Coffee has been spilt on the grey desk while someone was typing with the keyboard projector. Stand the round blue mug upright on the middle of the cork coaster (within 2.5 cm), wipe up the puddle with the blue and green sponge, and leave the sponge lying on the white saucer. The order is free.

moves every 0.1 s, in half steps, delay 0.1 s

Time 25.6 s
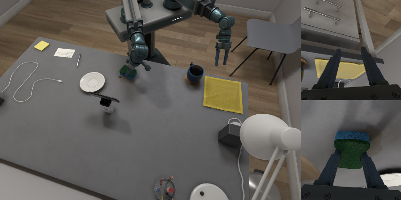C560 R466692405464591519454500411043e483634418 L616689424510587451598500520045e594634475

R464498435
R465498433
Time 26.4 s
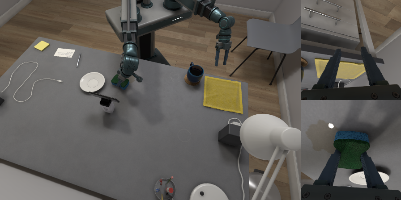C560 R457692389464591519454500411043e477634402 L615689424510587451598500520045e594634475

hold
R498494497 L498494501
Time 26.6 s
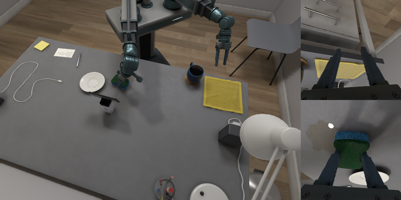C560 R457692389464591519454500411043e477634402 L615689424510587451598500520045e594634475

R498480497e501484497 L498480501e500484500
R499464498e502466499 L500464500e500466500
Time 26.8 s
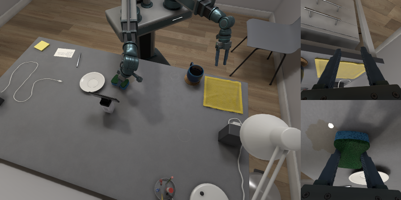C560 R457690388464591519454500411043e477633402 L615687424510587451598500520045e594633475

R500452500e502456499 L501452502e501456502
R500452500e500454500 L501452502e500454500
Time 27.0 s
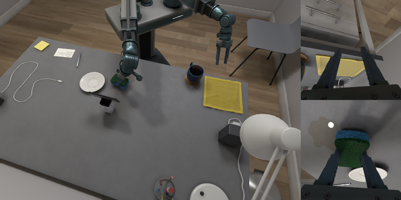C560 R457687388464591519454500411043e477631402 L615684424510587451598500520045e594631475

R500462500e500464500 L499462503e498464501
R498480501e500482500 L499480503e498482501
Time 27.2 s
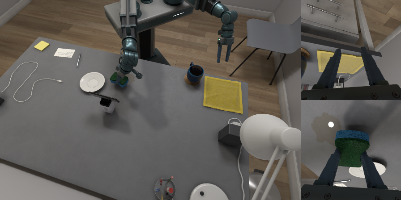C560 R457682388464591519454500411043e477626402 L616679424510587451598500520045e594626475

hold
hold
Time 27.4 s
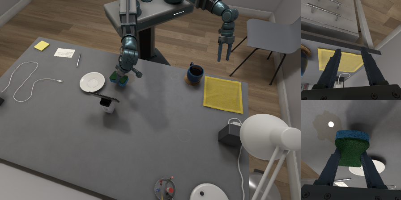C560 R457681388464591519454500411043e477624402 L615678424510587451598500520045e594624475

hold
hold
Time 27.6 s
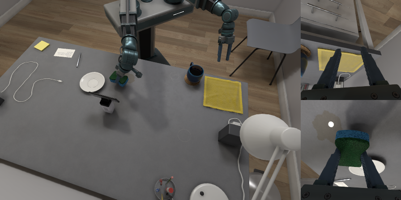C560 R457681388464591519454500411043e477624402 L615678424510587451598500520045e594624475

R489498501500496500500
R476498502500490500500
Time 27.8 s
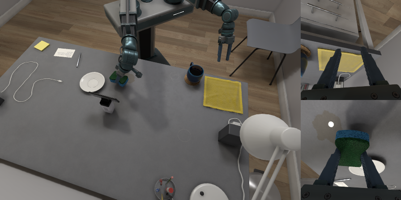C560 R457681388464591519454500411043e477624402 L615678424510587451598500520045e594624475

R455496502500482500500
R435496502501474502500
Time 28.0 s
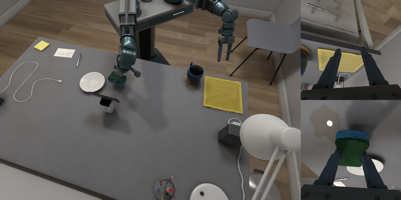C560 R453681388463591517458500409043e475624402 L615678424510587451598500520045e594624475

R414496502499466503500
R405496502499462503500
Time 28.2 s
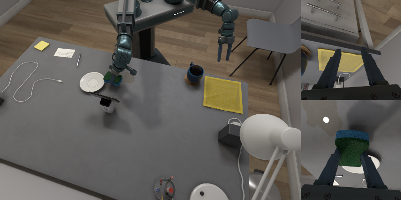C560 R443681388460591512471500404043e468624406 L615678424510587451598500520045e594624475

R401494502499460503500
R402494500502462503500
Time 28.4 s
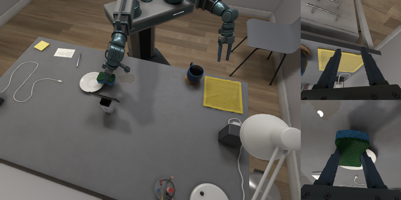C560 R433681388458591506485500401043e460624410 L615678424510587451598500520045e594624475

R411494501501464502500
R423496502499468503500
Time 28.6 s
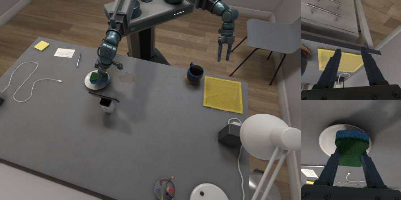C560 R423681388457590501498500400043e453624412 L615678424510587451598500520045e594624475

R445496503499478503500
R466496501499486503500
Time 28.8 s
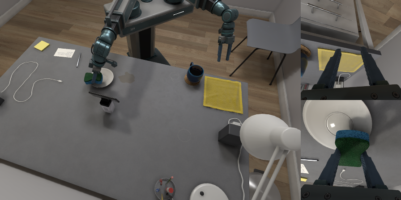C560 R417680388457590497507500400043e449624415 L615678424510587451598500520045e594624475

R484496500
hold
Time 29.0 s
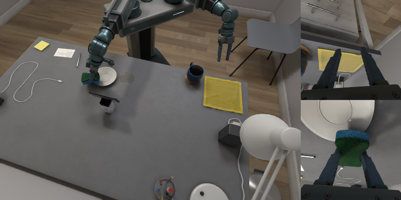C560 R415680388456590495510500401043e448624415 L615678424510587451598500520045e594624475

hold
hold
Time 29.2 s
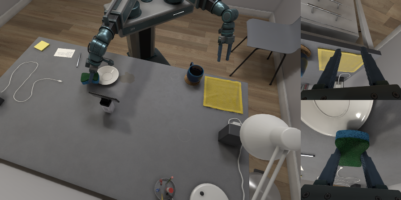C560 R415680388456590495510500401043e447624416 L615678424510587451598500520045e594624475

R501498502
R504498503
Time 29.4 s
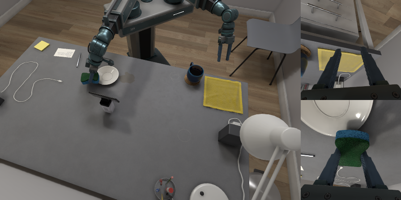C560 R415680388456590495510500400043e447624416 L615678424510587451598500520045e594624475

R511498508500502500500
R520498516500506500500
